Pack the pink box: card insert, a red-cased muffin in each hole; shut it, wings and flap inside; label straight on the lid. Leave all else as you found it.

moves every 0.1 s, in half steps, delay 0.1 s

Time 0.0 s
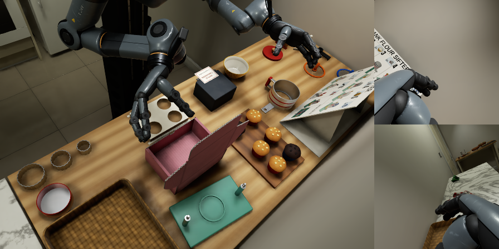C555 R505625338553540425418500443096t517487622i529606624m506607625r482607621e433645430 L598626406489512401401506512096t517513622i529394624m506393625r482393621e543652532

hold
B496500501
B486500502
B473500504
B460500507
B450500509
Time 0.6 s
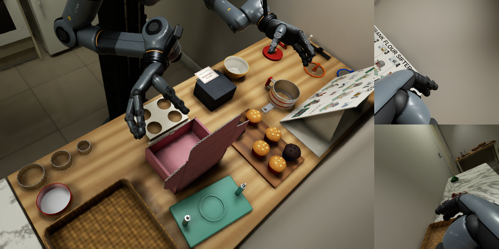C555 R499625343553540425419500442096t517487622i529606624m506607625r482607621e425645436 L591627412490512401401506511096t517513622i529394623m506393625r482393621e533652538

B443499510
B439499511
B438499510
B440499508
B445500508
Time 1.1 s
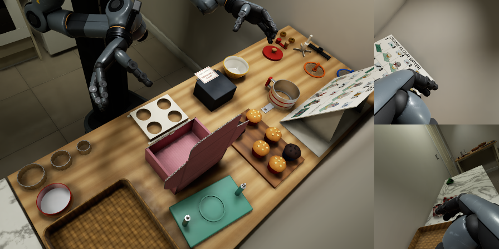C555 R475625361556540427421500439096t517487622i529606624m506607625r482607621e399645450 L565626434494512401400506507096t517513622i529394623m506393625r482393621e503652557

B454500506
B465500505
B477500505
hold
B500500494
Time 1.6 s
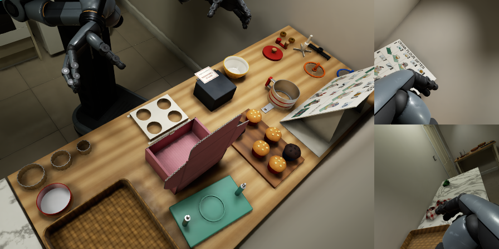C555 R462624370558539428422500437096t517487622i529606623m506607625r482607621e385645457 L550626444496511401400507505096t517513622i529394623m506393625r482393621e488652566

B504500481
R502502497 B506500466
L497498498 B507500454
R493500500 L494498498 B509499444
L497500498 B510499436
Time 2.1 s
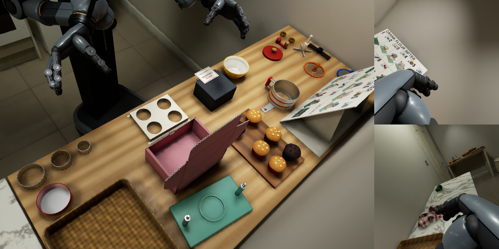C555 R447625365548540422415500448096t517487622i529606623m506607625r482607621e382645462 L544626427483512402402506518096t517513622i529394623m506393625r482393621e497652556

B511499430
R501500498 L502502497 B512499426
B513499423
B512499424
B511499428
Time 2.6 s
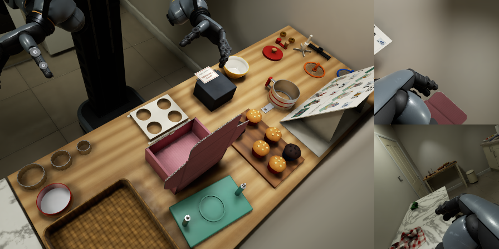C555 R409625363522540411403500476096t517487622i529606623m506607625r482607621e376645475 L520626393454512412412506547096t517513622i529394623m506393625r482393621e513652533

B511499432
B510499440
B508499449
R503500499 L502500501 B506499461
B505499473
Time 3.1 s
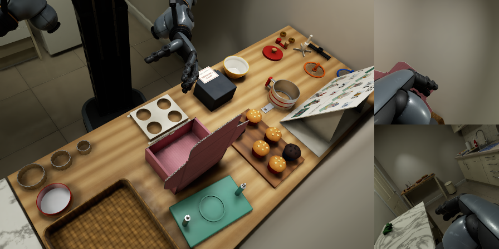C555 R386625368505540408400500494096t517487622i529606623m506607625r482607621e374645485 L501626376439512422422506562096t517513622i529394623m506393625r482393621e520652513

L502498504 B503500486
R503498499
L503500502
R502500501
hold
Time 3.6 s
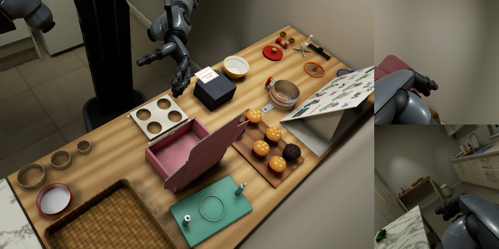C555 R383625368503540408400500497096t517487622i529606623m506607625r482607621e374645485 L498626375437512423423506564096t517513622i529394623m506393625r482393621e521652510

hold
hold
R500504500 L500504500
R500516500e500516500 L500516500e500516500
R500532500e501534498 L500532500e501534498
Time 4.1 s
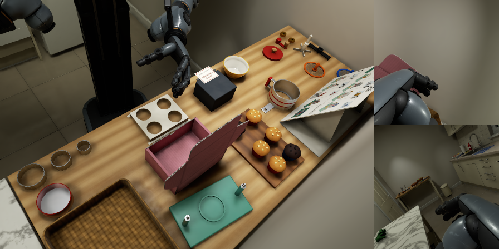C555 R383626368503540408400500497096t517487622i529606623m506607625r482607621e374646486 L498628375437512423423506564096t517513622i529394623m506393625r482393621e521653511

R500544500e500544500 L500546500e499544502
R500552500e500540507 L500552500e492544504
R500548500e499540504 L500548500e496542502
R500544500e500542500 L500542500e500542500
R500540500e500542500 L500540500e500542500
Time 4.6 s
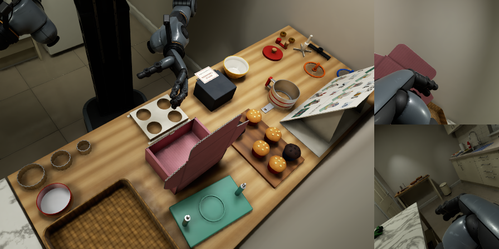C555 R383639368503540408400500497096t517487622i529606623m506607625r482607621e374657486 L498641375437512423423506564096t517513622i529394623m506393625r482393621e520665511

R500538500e500540500 L500540500e500540500
R500532500e499542497 L500534500e504540498
R500520500e500538493 L500520500e510532495
hold
hold
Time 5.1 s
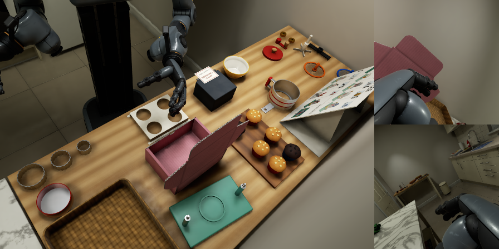C555 R383646368503540408400500497096t517487622i529606623m506607625r482607621e374667485 L498647375437512423423506564096t517513622i529394623m506393625r482393621e521673510

hold
hold
hold
hold
Rr501492501
Rr503463497
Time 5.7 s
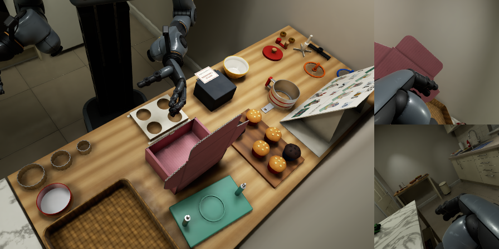C555 R383646368503540408400500497096t517487622i529606623m506607625r483601622e374666485 L498647375437512423423506564096t517513622i529394623m506393625r482393621e521673510

Rr505438472
Rr504446451
Rr502472455
hold
Rr500498492
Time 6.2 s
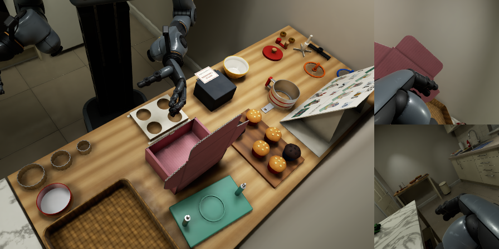C555 R383646368503540408400500497096t517487622i529606623m506607625r487540573e374666485 L498647375437512423423506564096t517513622i529394623m506393625r482393621e521673510

Rr500500495
Rr500501496 Lm500501500
Rr500501497 Lm500515500r501508501
Lm500547486r503537497
Li500501500m500555466r505562472
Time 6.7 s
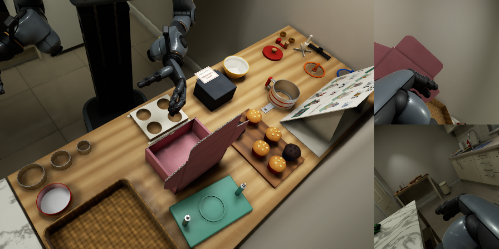C555 R383646368503540408400500497096t517487622i529606623m506607625r487540567e374666485 L498647375437512423423506564086t517513622i529394624m506427618r484418621e521673510

Lm500542454r504555453
Lm500518465r501528452
hold
Lm500502494
Lr500499496
